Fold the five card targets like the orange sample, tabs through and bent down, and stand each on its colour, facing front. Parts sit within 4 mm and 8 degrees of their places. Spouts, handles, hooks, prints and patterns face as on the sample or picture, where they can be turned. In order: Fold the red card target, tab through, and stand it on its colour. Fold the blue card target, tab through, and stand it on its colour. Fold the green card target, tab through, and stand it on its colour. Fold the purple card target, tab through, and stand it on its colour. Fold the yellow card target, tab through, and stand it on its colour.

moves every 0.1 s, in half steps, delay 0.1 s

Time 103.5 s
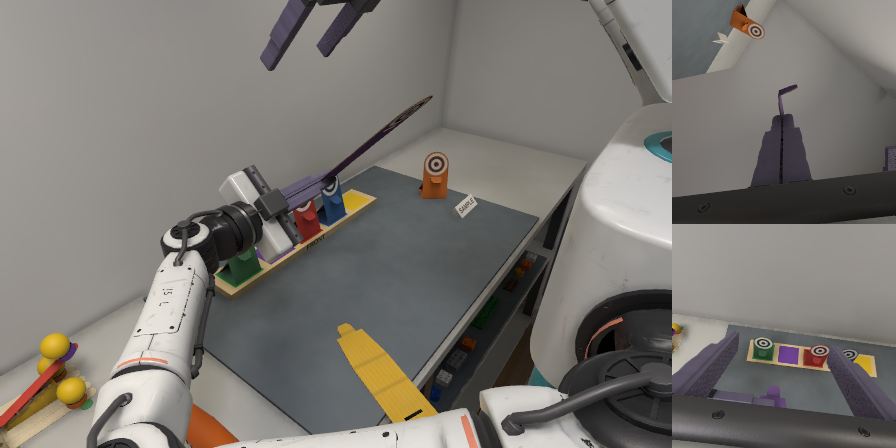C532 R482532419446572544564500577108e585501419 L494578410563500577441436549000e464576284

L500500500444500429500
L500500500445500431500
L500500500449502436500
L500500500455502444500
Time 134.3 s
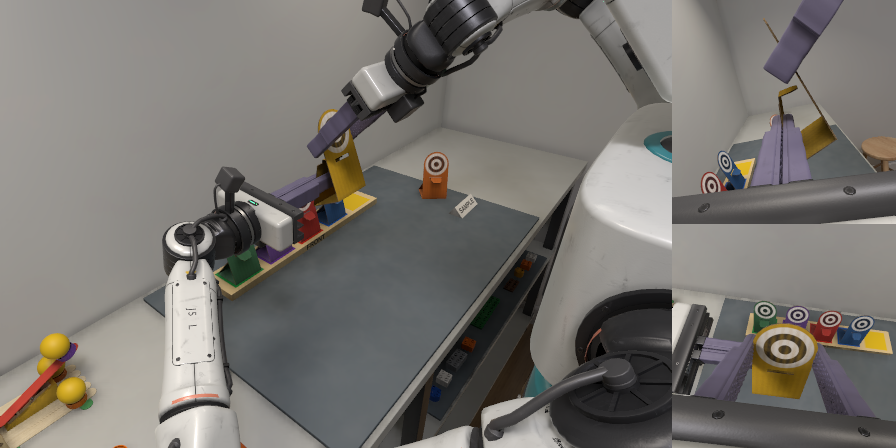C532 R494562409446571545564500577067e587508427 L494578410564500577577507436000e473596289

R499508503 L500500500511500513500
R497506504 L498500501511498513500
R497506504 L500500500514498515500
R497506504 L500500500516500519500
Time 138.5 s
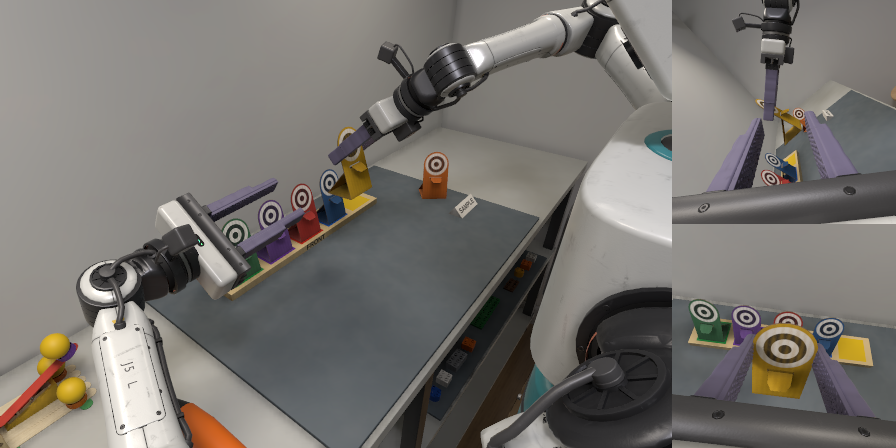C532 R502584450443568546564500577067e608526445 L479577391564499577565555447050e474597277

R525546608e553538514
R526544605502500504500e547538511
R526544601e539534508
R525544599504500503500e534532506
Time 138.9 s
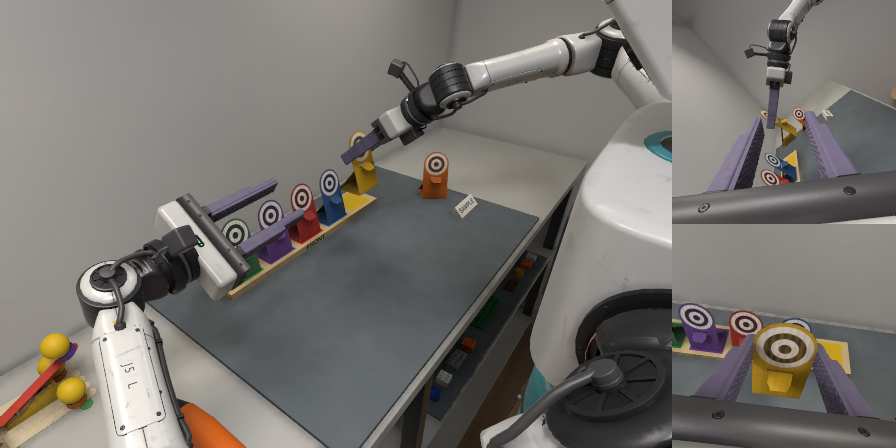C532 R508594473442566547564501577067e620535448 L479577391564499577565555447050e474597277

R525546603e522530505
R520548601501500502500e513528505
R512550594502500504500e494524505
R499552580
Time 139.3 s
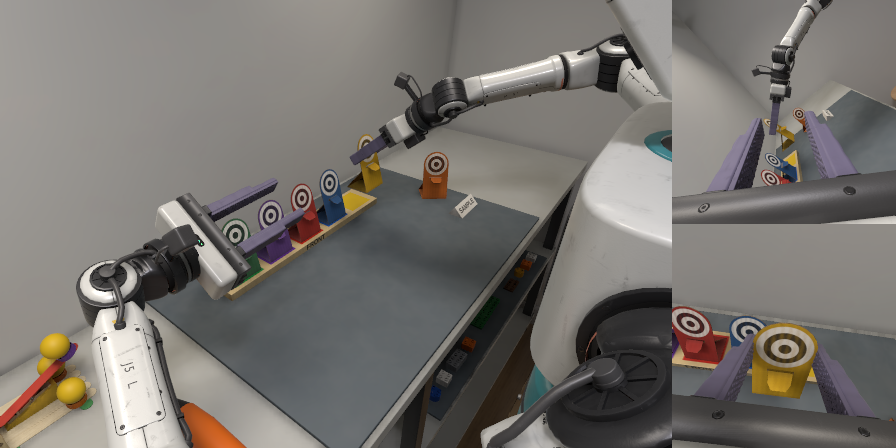C532 R513605495441565548563501577067e625542450 L479577391564499577565555447050e474597277

R482556564
R468554549
R464550535
R468538522
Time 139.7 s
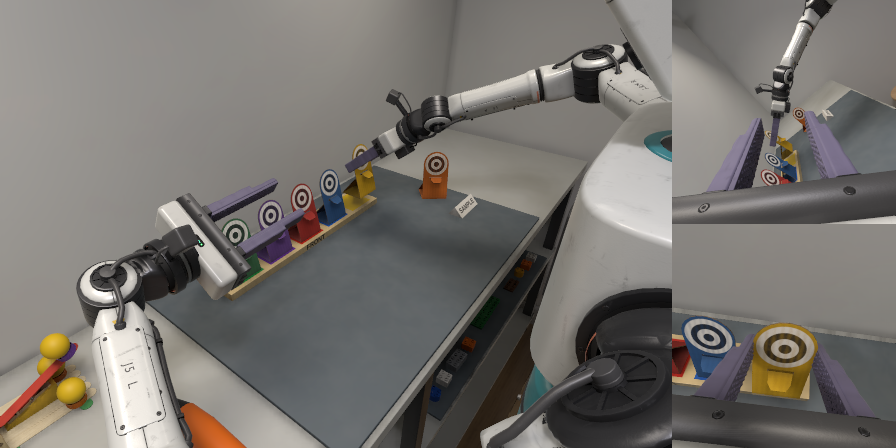C532 R509617509440564548563501577067e617547451 L479577391564499577565555447050e474597277

R477524513
R486512507
hold
hold
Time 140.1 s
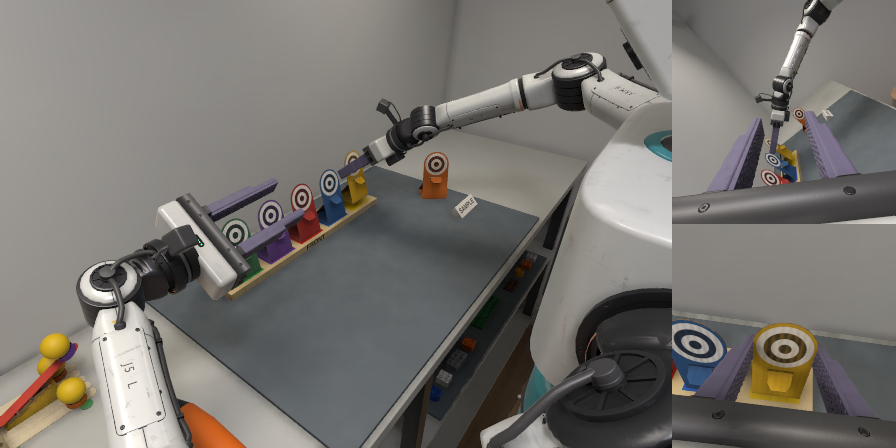C532 R505622512440564548563501577067e609550451 L479577391564499577565555447050e474597277

hold
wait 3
L500502500
hold
hold
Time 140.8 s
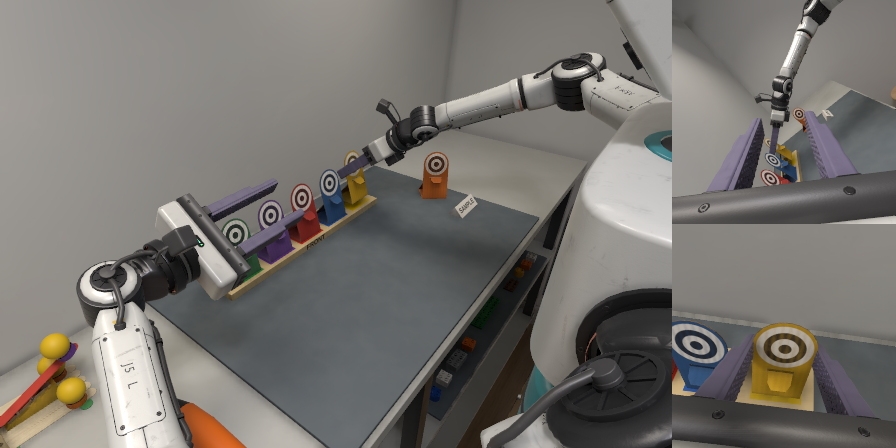C532 R505622512440564548563501577067e609550451 L479578391564499577565555447050e474597277

hold
R500506500
R502512499503500501500
R502518499
R502518499
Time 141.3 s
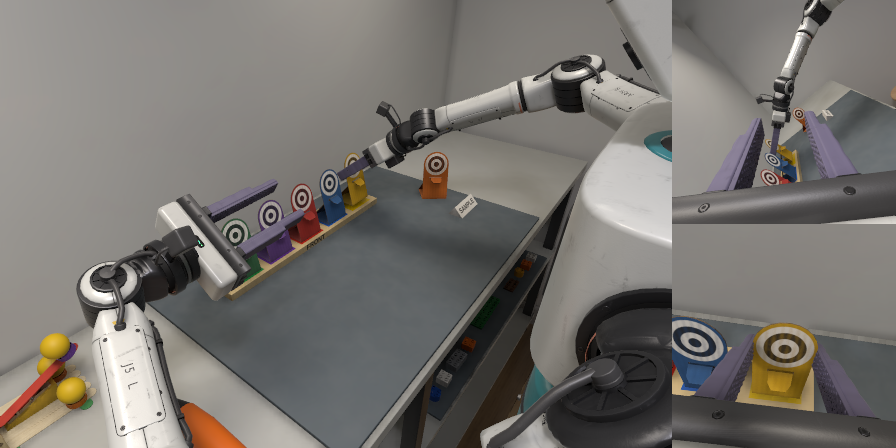C532 R506624512440563549563500577067e609551451 L479578391564499577565555447050e474597277

R500512500
R500506500
hold
R500502500500500500517
hold
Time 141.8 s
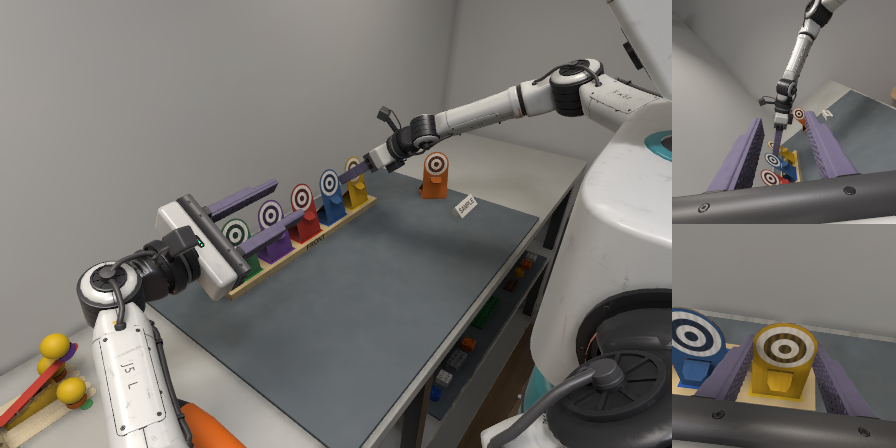C532 R506626512440563549563500577067e609553451 L479578391564499577565555447050e474597277

hold
hold
hold
hold
R503492496
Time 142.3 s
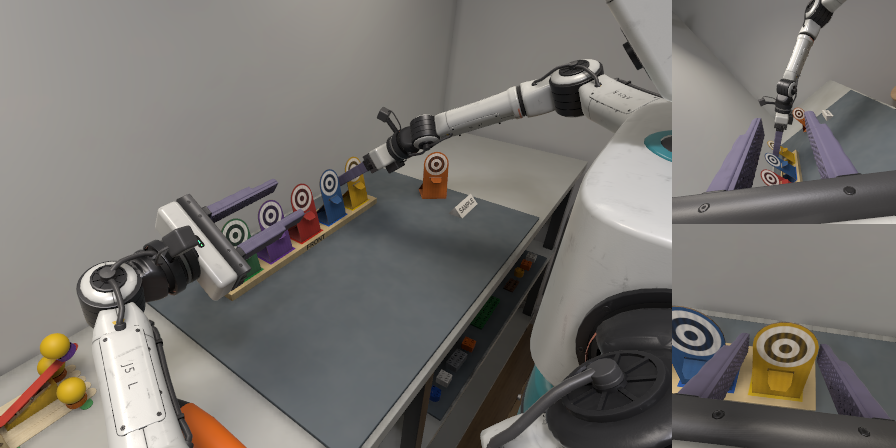C532 R506626512440563549563500577084e609553451 L479578391564499577565555447050e474597277

R510482493e518486500
R518466487e531478500
R526454481e540474501 L500500500
R532444474e555474498
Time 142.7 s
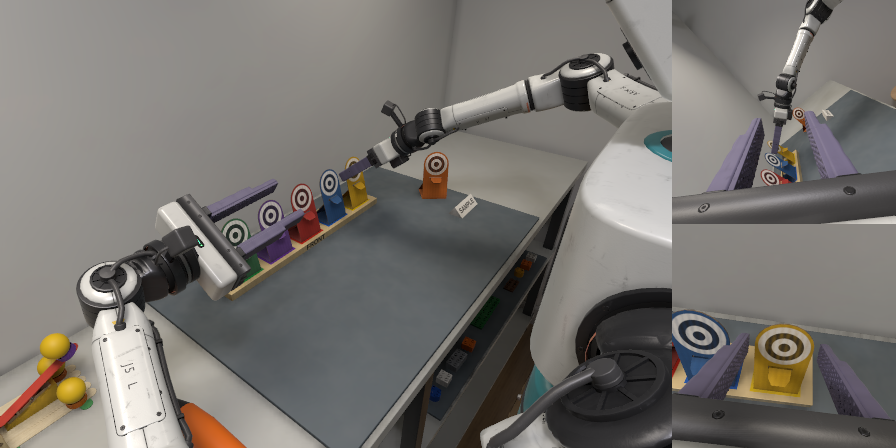C532 R509621510440563549563500577084e613551451 L479578391564499577565555447050e474597277

R537440471e560474496
R542438467e561474493
R543442464
R543450466
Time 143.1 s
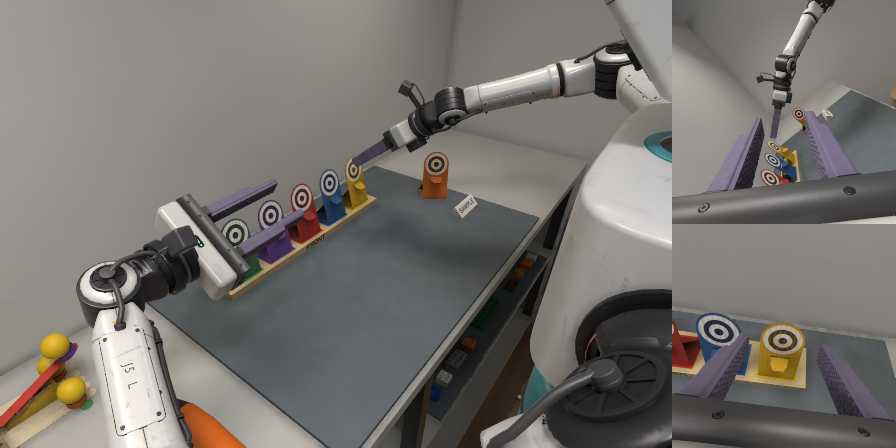C532 R517607503440563549563500577084e625545450 L478578391564499577565555447050e474597277

R541458469
R529470477
R517482485
R508492494
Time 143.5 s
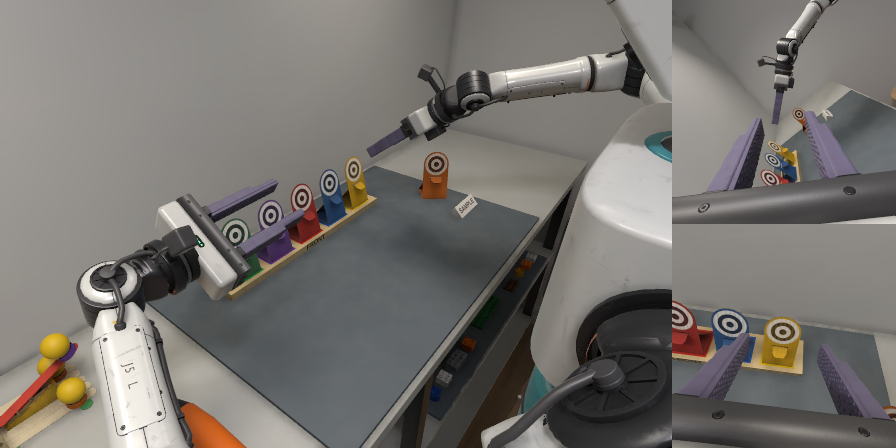C532 R525599496440563549563500577084e637544448 L479578391564499577565555447050e474597277

hold
hold
hold
hold
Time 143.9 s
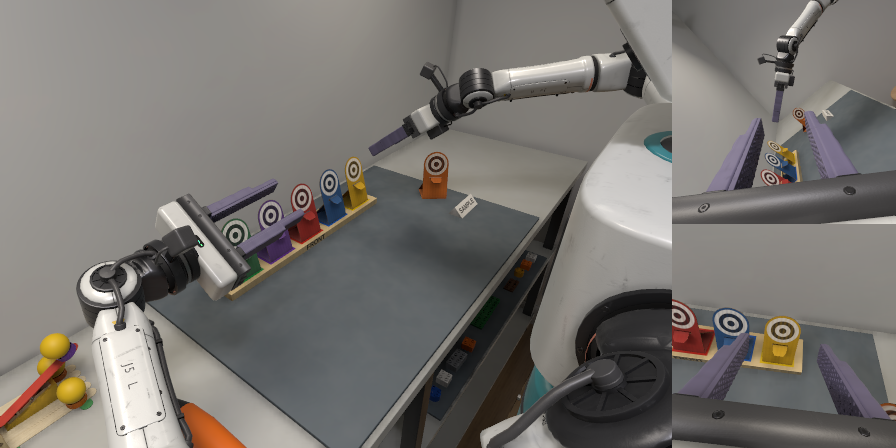C532 R525599496440563549563500577084e638544447 L478578391564499577565555447050e474597277

hold
hold
hold
hold
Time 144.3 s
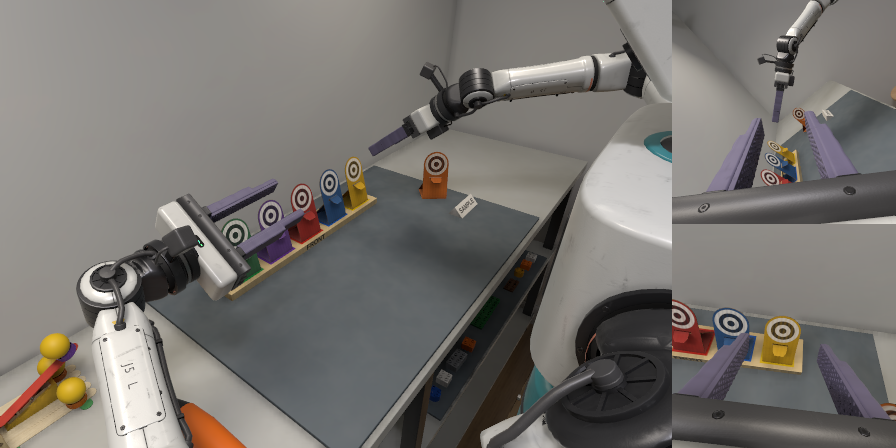C532 R525599496440563549563500577084e638544447 L478578391564499577565555447050e474597277

done
